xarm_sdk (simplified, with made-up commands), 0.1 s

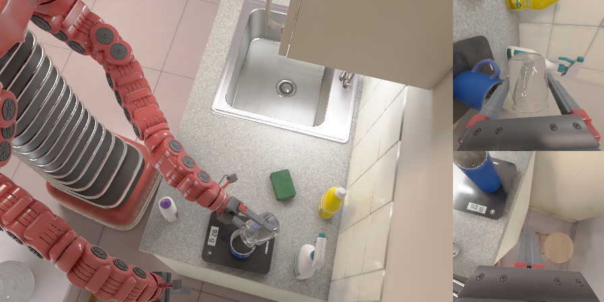R 731 -365 110, 47 18 -87, 36 -93 0, 0. L 866 -131 167, 91 -12 -39, 40 18 90, 75. Camera 843 -366 1355, -13 33 -94, 92 39 1
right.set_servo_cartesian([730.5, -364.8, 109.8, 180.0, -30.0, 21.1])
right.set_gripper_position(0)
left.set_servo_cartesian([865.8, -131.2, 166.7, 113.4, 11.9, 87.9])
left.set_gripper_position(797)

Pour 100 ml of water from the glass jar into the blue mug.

right.set_servo_cartesian([730.3, -364.8, 110.0, 179.9, -30.1, 21.1])
right.set_gripper_position(1)
left.set_servo_cartesian([865.5, -131.2, 167.3, 113.3, 11.9, 87.9])
left.set_gripper_position(693)
